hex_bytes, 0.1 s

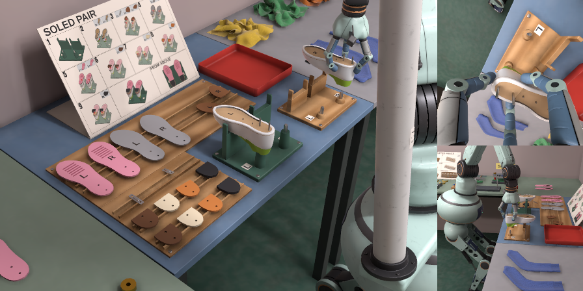R 344 724 1311, 0 100 0, -76 0 65, 49, tips 0 -36 146, 26 14 146, -27 16 146. Base. Camera 849, 0 61 79, 100 -1 0

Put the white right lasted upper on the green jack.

8827FB7A9800800800C27800800800800800800800800800800800800
